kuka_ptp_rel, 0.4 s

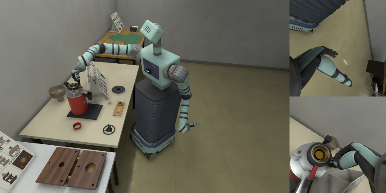R joints 99 53 -72 81 112 -136 158, 630 -253 993, 0 0 -100, 43 -90 0, 0, tips 22 39 100, 18 46 104, 3 54 105. L joints -27 -1 23 84 29 -132 -25, -128 396 583, -89 44 7, 31 49 81, 81, tips 13 10 103, 18 -89 104, 3 -90 105. Torso joints 187. Base. Camera 882 800 1633, -52 -59 -62, -77 63 5

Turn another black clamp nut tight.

R: PTP_REL {A1 0.00, A2 0.08, A3 -0.01, A4 0.12, A5 0.02, A6 0.07, A7 0.20}
R: GRIP(14.9)
R: SET_thumb({thumb_x -7.6, thumb_y -27.2, thumb_z 9.7})
R: SET_index({index_x 1.0, index_y 22.3, index_z 6.4})
R: SET_middle({middle_x -0.1, middle_y 18.8, middle_z 5.5})
L: PTP_REL {A1 -0.06, A2 0.01, A3 -0.04, A4 0.01, A5 -0.01, A6 0.09, A7 -0.02}
